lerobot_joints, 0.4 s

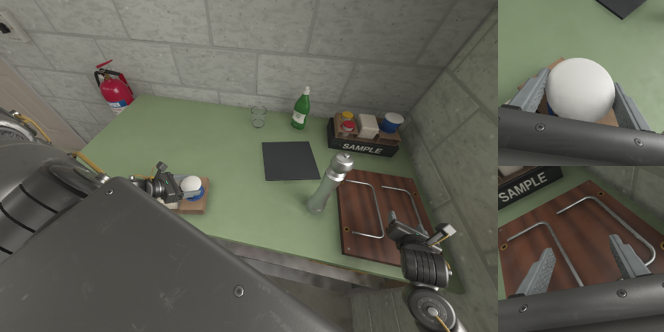R joints 12 33 -42 112 28 -55 -151, 582 -273 121, 87 -5 -48, -5 -100 0, 71. L joints 14 88 -95 122 42 -7 -126, 326 435 97, 76 -31 -57, -38 -93 0, 77. Torso joints 908. Base. Head 32 52. Camera 114 40 713, 52 33 -79, 53 -85 0
{"right_j1.pos": 12.0, "right_j2.pos": 32.9, "right_j3.pos": -41.8, "right_j4.pos": 111.9, "right_j5.pos": 27.8, "right_j6.pos": -55.2, "right_j7.pos": -151.4, "right_grip.pos": 65, "left_j1.pos": 13.6, "left_j2.pos": 87.6, "left_j3.pos": -94.8, "left_j4.pos": 121.7, "left_j5.pos": 41.7, "left_j6.pos": -7.3, "left_j7.pos": -126.1, "left_grip.pos": 70, "t1.pos": 907.8, "forward.pos": 0.0, "left.pos": 0.0, "turn_left.pos": 0.0, "pan.pos": 32.0, "tilt.pos": 51.9}

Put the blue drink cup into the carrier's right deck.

{"right_j1.pos": 12.0, "right_j2.pos": 33.0, "right_j3.pos": -41.8, "right_j4.pos": 111.9, "right_j5.pos": 27.8, "right_j6.pos": -55.2, "right_j7.pos": -151.4, "right_grip.pos": 65, "left_j1.pos": 13.6, "left_j2.pos": 87.4, "left_j3.pos": -94.8, "left_j4.pos": 121.5, "left_j5.pos": 41.7, "left_j6.pos": -7.3, "left_j7.pos": -126.1, "left_grip.pos": 84, "t1.pos": 907.8, "forward.pos": 0.0, "left.pos": 0.0, "turn_left.pos": 0.0, "pan.pos": 31.9, "tilt.pos": 51.9}
